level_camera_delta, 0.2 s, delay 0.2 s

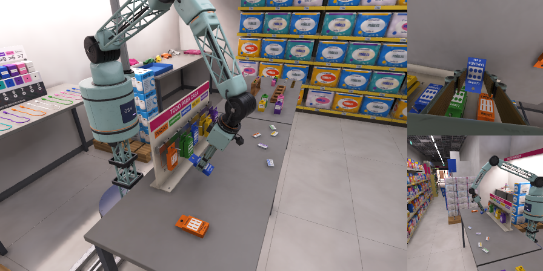R -7 610 827, -39 89 25, -42 7 -91, 55. Base. Camera 1574, -1 50 87, 100 1 0

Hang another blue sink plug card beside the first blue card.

R541474597518497549498 B500500500
